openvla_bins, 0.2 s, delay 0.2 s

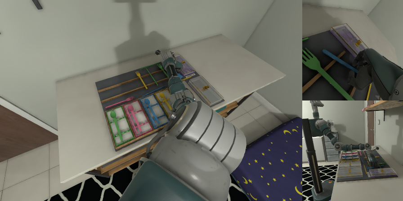R 170 -212 926, 4 55 83, 77 -55 33, 6, tips 17 32 106, 18 63 108, 6 43 74, -10 40 66, -22 39 60. Base. Head -56 55. Camera 656, 0 -57 -82

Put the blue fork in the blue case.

128 128 128 128 128 128 13 128 130 128 128 126 128 128 128 128 128 128 128 128 128 128 128 128 128 128 128
